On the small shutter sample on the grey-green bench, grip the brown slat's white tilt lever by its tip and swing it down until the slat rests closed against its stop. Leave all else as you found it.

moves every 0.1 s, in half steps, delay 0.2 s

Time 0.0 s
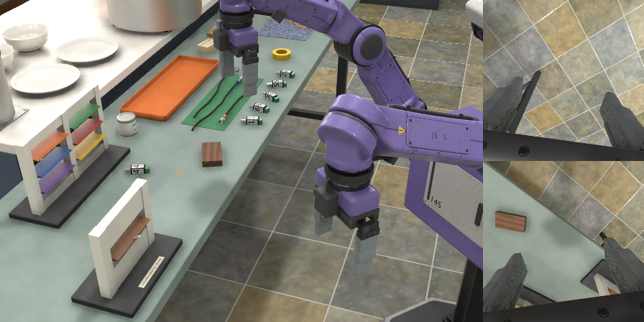C533 R494640542500600500544500410094e560628569 L533657431500600500544500410094e607635452

hold
B502500495
B507500482
L498500501 B515500463
R496502505 B522499446
L493502504 B526498434
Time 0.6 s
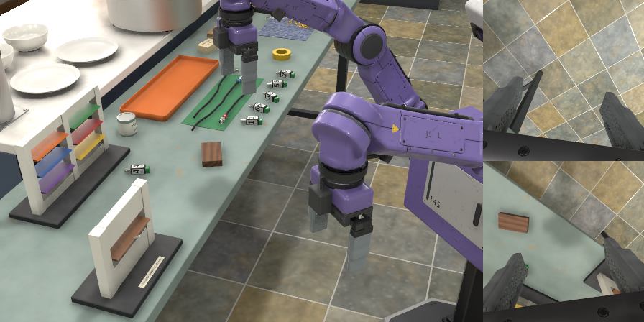C533 R493639548500600500540500408094e560628571 L527657435500600500540500409094e602635453

B528498429
L500498504 B528498431
B526499438
B521499448
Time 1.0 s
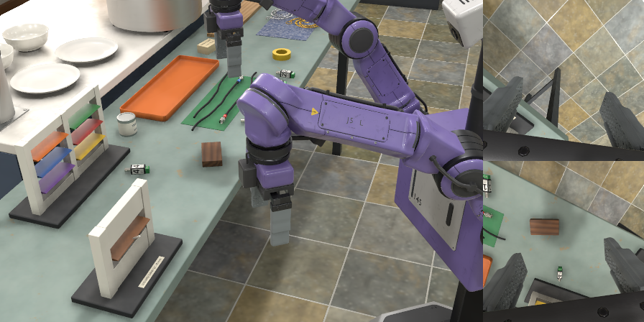C533 R487640572500600500522500403094e559628582 L499657455500600500522500403094e577635458

B515499464
R504498498 L504498498 B507500482
L504498495
R503498494 L505498493
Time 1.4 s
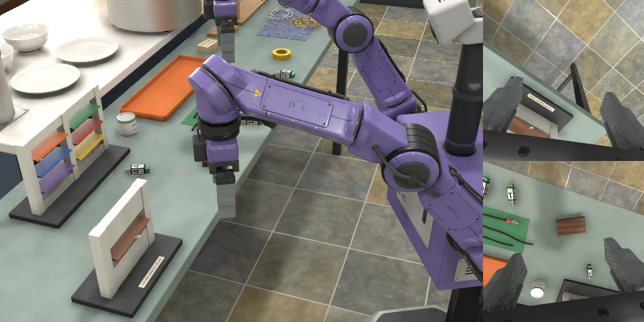C533 R486640587500600500511500401094e559628588 L485657469500600500511500401094e563635463

hold
hold
hold
hold
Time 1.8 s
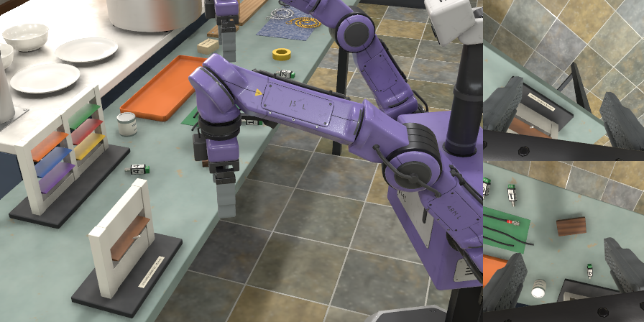C533 R487640585500600500512500401094e559628588 L486657468500600500512500401094e564635462

hold
L482508500502506508486
L461518503504514516466
L438528503506524524500
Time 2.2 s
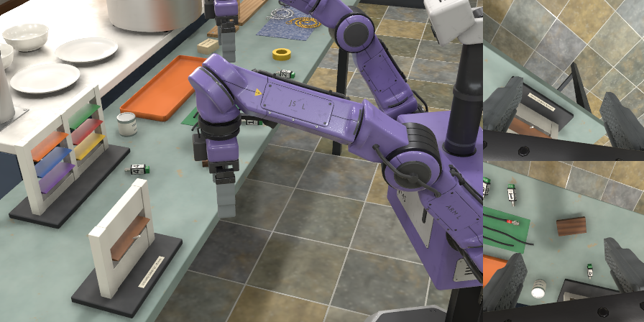C533 R487640585500600500512500401094e559628588 L486657468499600500511500401089e564635462

L424532502507530530480
L415532502507532535500
L411532502506532537484
L410534505507532539500
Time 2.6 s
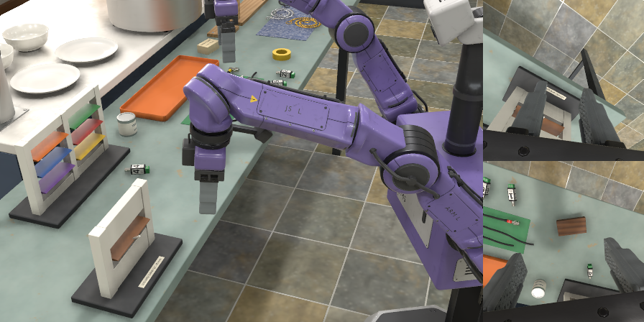C533 R487640585500600500512500401094e559628588 L476662468486599505497505400040e562636461

L412538504505532540500
L415544507504532541500
L422546507501532540500
L437546509499528537500
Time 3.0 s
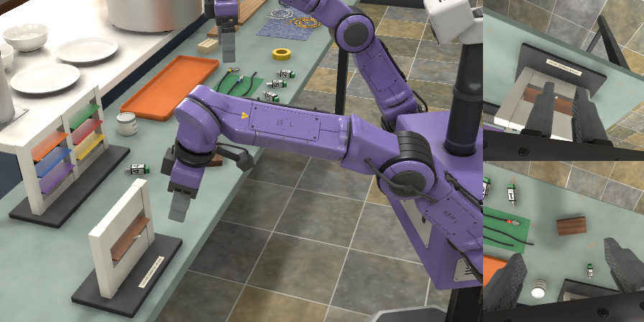C533 R487640585500600500512500401094e559628588 L463667469469594512479506402024e561637459

L453540509498522530500
L470528507498514522500
hold
hold
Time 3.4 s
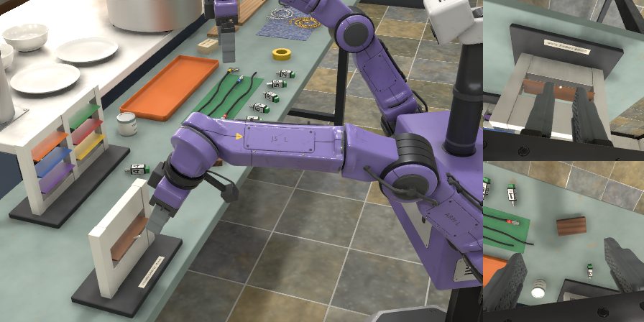C533 R487640585500600500512500401094e559628588 L454674470455588517466501406024e562636457

hold
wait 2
L491516505
L484532508
L474548511
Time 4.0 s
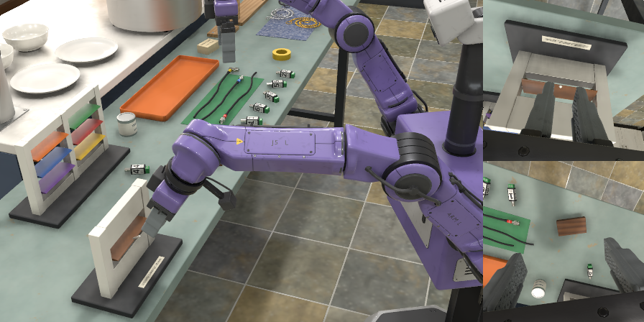C533 R487640585500600500512500401094e559628588 L453675471453587517465500406024e562636457

L474552511502498499500
L476544510
L481536508
L487522505
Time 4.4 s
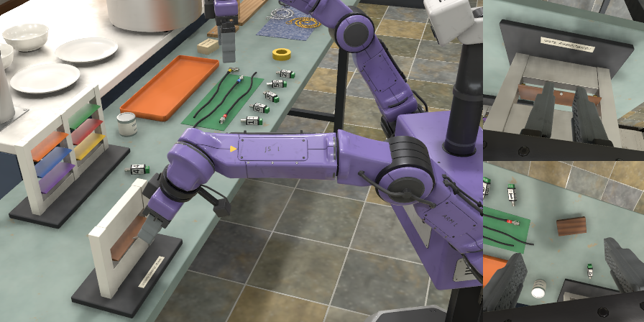C533 R487640585500600500512500401094e559628588 L450681472453587517465500406024e559640458

L492516502
L496508502
L498504501
hold
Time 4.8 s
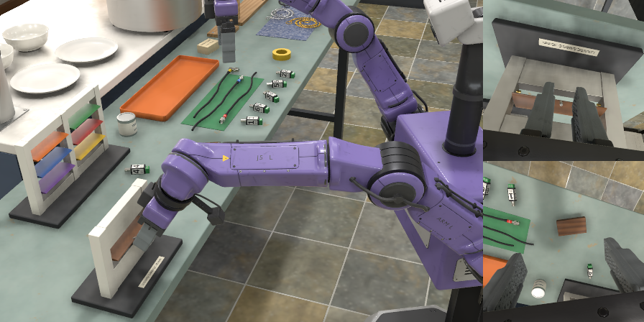C533 R487640585500600500512500401094e559628588 L447685473453587517466501406024e557641458

L500500500500500500476
hold
hold
hold
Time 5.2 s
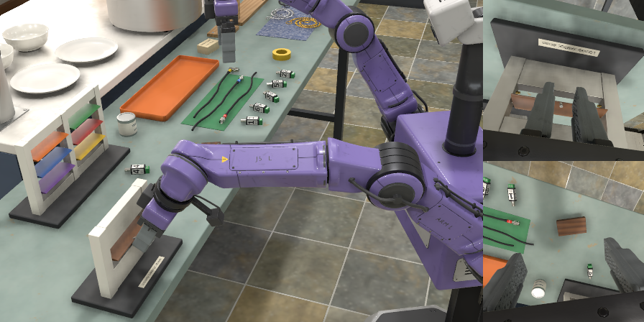C533 R487640585500600500512500401094e559628588 L447686473453587517466500406005e557641459

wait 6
L503504496500500500505
L503510496
L504518498
L503522496
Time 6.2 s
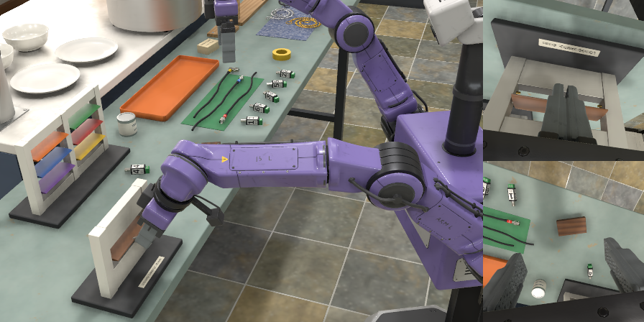C533 R487640585500600500512500401094e559628588 L447686473453587518466501406004e557641458

L499526498
L497528499500500500500
L494528501
L490528503
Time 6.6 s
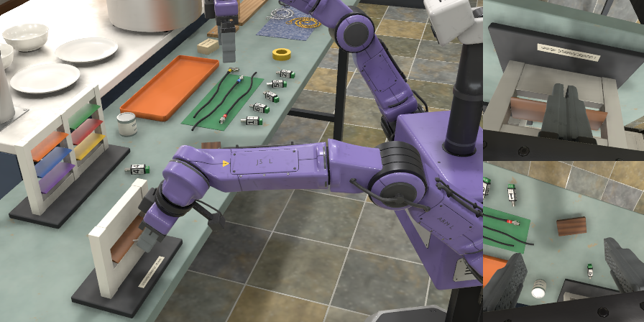C533 R487640585500600500512500401094e559628588 L448689473453586518465501406004e557641458

L486526503
L484524504
L482520505
L482518505
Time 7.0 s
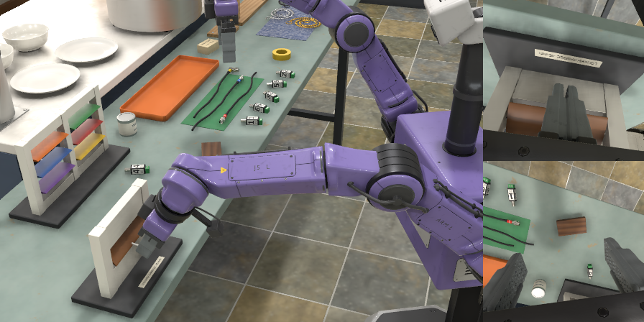C533 R487640585500600500512500401094e559628588 L446693474453586518465500406004e556643458

L484514504
L486512503
hold
hold
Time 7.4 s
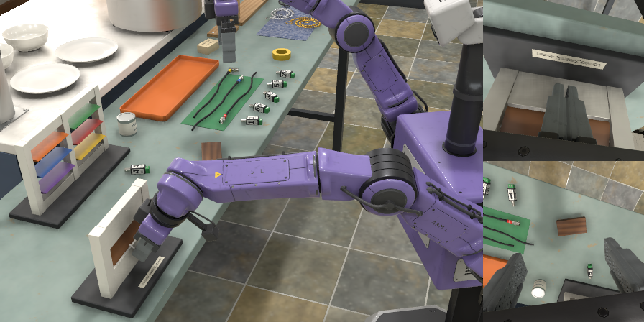C533 R487640585500600500512500401094e559628588 L444695474453586518465500406004e553646459

hold
hold
L497504499500500500510
L499502498500500500514
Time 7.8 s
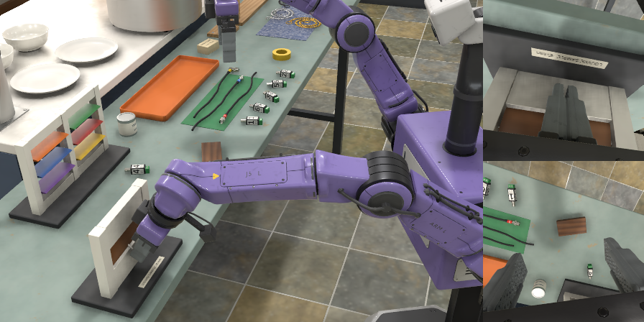C533 R487639585500600500512500401094e559628588 L443696475453586518465500406004e553646459

hold
L504494500500500500508
L512488498
L520478494500500500514
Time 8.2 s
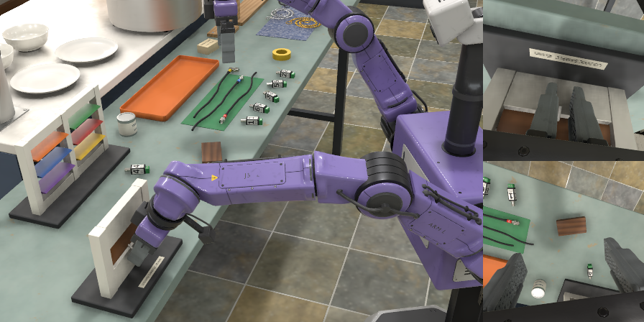C533 R487640585500600500512500401094e559628588 L443696475453586518465500406026e553646459

L530456489
L540432486500500500515
L550406483
L553388481499500498505
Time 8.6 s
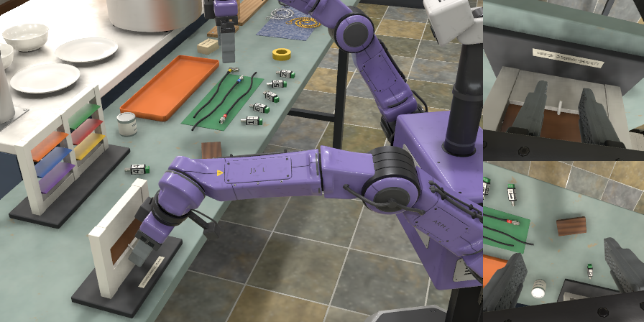C533 R487640585500600500512500401094e559628588 L447691473453586518465500406055e557642458

L551376482
L545374483
L536386487
L525408491500500500500
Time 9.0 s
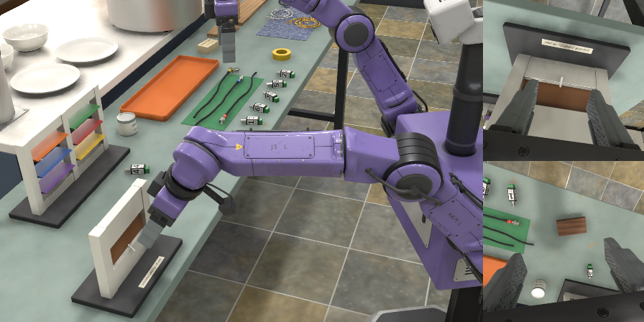C533 R487640585500600500512500401094e559628588 L455673470453586518465500406060e564635456

L515440494
hold
hold
hold
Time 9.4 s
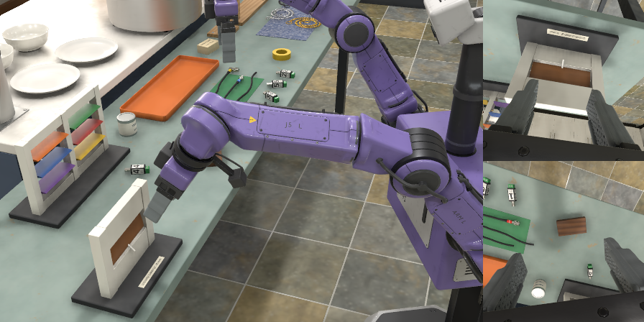C533 R487640585500600500512500401094e559628588 L458661469453586517465500406060e565634456

L500498500
hold
hold
hold
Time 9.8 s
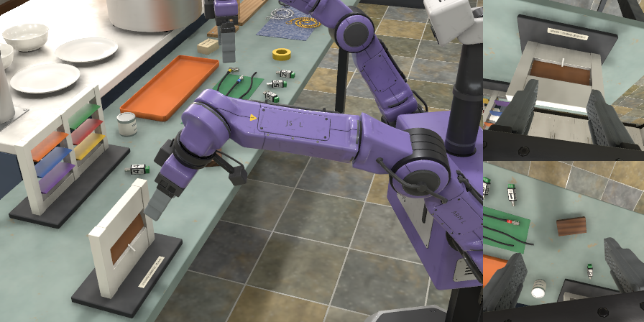C533 R487640585500600500512500401094e559628588 L458661469453586518465500406060e565634456

hold
hold
hold
hold
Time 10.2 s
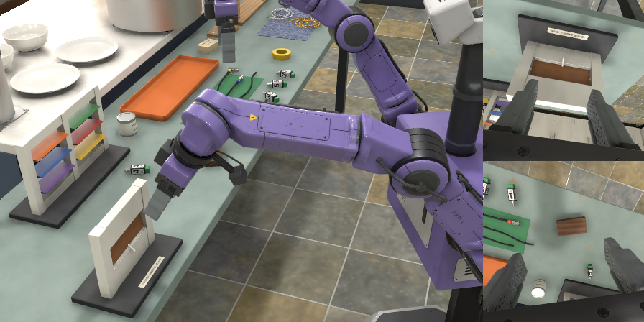C533 R487640585500600500512500401094e559628588 L458661469453586518465500406060e565634456

done
